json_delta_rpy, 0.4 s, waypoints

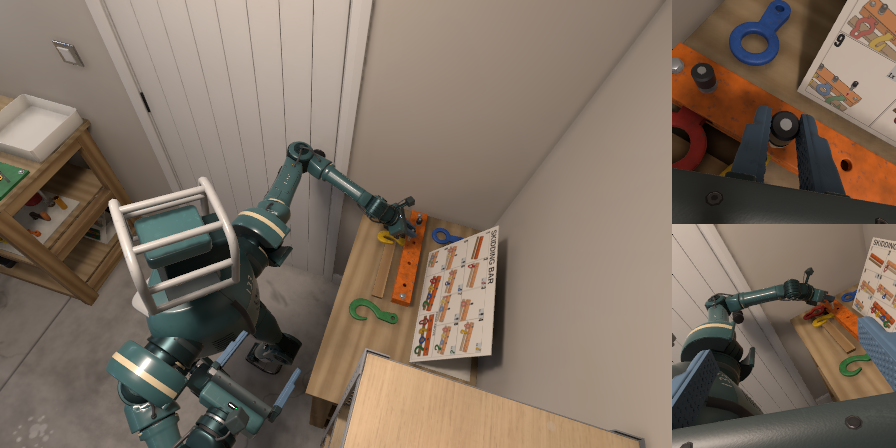R 287 -80 1345, -1 98 -20, 98 -3 -18, 110. L 396 596 967, 62 38 -69, 52 -85 0, 21. Base. Camera 440 -205 2063, -22 52 -83, 87 48 7

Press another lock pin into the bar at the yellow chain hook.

{"right": {"position": {"x": 0.0, "y": -0.1, "z": 0.0}}, "left": {"position": {"x": 19.8, "y": 10.6, "z": -27.5}, "rotation": {"roll": 0.1, "pitch": 0.0, "yaw": 0.0}, "grip": 0.00}, "base": {"forward": 0.1, "left": 0.1, "turn_left": 0.0}}
